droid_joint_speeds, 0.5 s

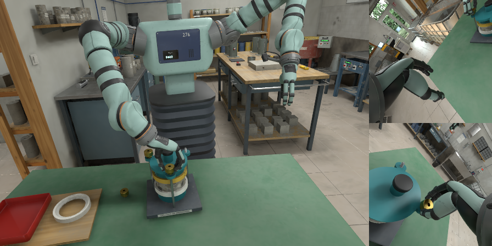R joints 96 32 -136 65 4 42 67, 535 -110 178, 0 0 -100, 14 99 0, 23, tips 13 19 105, 20 55 105, 5 56 105. L joints -47 137 26 119 77 -18 56, 416 308 303, 0 0 -100, -94 33 0, 55, tips 13 -5 105, 20 -73 106, 5 -73 105. Torso joints 427. Base. Camera 1092 -128 574, -90 11 -42, 15 99 -7

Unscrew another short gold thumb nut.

[-0.30, -0.22, 0.33, -0.79, -0.92, 1.10, -0.68, 0.90, 0.001, 0.014, -0.004, -0.001, -0.008, -0.002, 0.001, -0.007, -0.002, -0.03, 0.00, 0.02, 0.00, -0.05, -0.01, 0.05, 0.30, 0.000, 0.000, 0.000, 0.000, 0.000, 0.000, 0.000, 0.000, 0.000, 0.005, 0.000, 0.000, 0.000]
